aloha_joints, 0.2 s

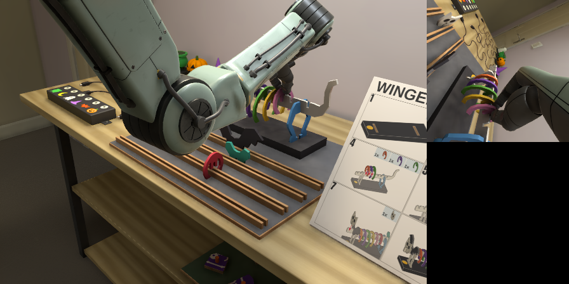R joints -23 23 85 40 -70 -85, 635 380 149, 47 23 -85, -16 97 18, 0, tips 17 45 148, 22 65 151, 8 54 76, -14 52 68. Torso joints 668. Base. Camera 108 -402 464, 36 82 -44, 91 -41 -1
[-0.405, 0.398, 1.488, 0.695, -1.216, -1.481, 0.00, 0.017, 0.045, 0.148, 0.022, 0.065, 0.151, 0.008, 0.054, 0.076, -0.014, 0.052, 0.068, 0.668, 0.000, 0.000, 0.000]

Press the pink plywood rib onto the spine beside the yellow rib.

[-0.436, 0.469, 1.451, 0.579, -1.332, -1.386, 0.00, 0.018, 0.045, 0.148, 0.023, 0.065, 0.150, 0.008, 0.053, 0.076, -0.014, 0.052, 0.068, 0.668, 0.000, 0.000, 0.000]
